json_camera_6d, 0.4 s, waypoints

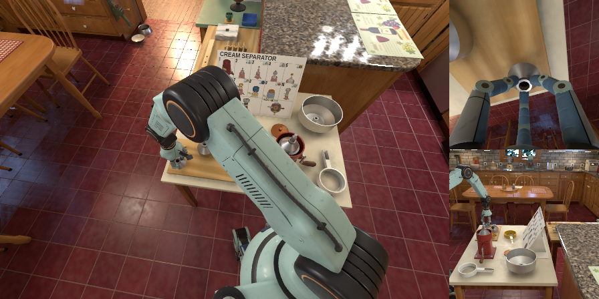R -218 50 828, 0 48 88, -84 47 -26, 22, tips 0 -19 146, 17 10 147, -16 10 147. Base. Camera 795, 0 -47 -88
{"arm": {"position": [-0.218, 0.050, 0.828], "rotation": [0.543, 0.738, -0.400, -0.840, 0.475, -0.264], "gripper": 0.022, "thumb": [0.000, -0.019, 0.146], "index": [0.017, 0.010, 0.147], "middle": [-0.016, 0.010, 0.147]}, "base": [0.000, 0.000, 0.000]}

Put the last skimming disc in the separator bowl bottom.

{"arm": {"position": [-0.215, 0.046, 0.821], "rotation": [0.542, 0.738, -0.401, -0.840, 0.475, -0.262], "gripper": 0.007, "thumb": [0.000, -0.008, 0.141], "index": [0.002, 0.001, 0.139], "middle": [-0.001, 0.001, 0.139]}, "base": [0.000, 0.000, 0.000]}
